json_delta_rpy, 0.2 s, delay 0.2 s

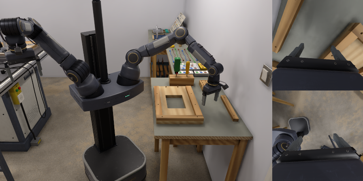R 206 -483 401, 0 0 -100, 0 -100 0, 110. L 518 471 75, -1 0 -100, -9 -100 0, 96. Base. Camera 1216 -540 810, -73 47 -49, 55 83 -2

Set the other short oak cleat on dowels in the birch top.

{"left": {"position": {"x": 4.6, "y": 28.5, "z": -0.6}, "rotation": {"roll": 0.2, "pitch": -0.2, "yaw": -7.7}}}
